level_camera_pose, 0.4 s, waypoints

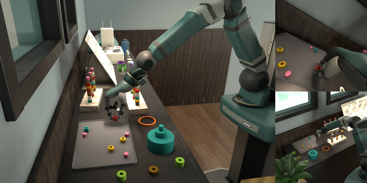R -84 409 732, -1 98 -21, -100 0 5, 3, tips 15 33 124, 16 59 126, 6 44 70. Base. Camera 454, 0 39 92, 100 0 0
R479602433499598479400500505003t500500500i500500500m500500500 B500500500

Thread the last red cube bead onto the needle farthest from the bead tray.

R482586447497598479401500514000t501511497i501490497m500500496
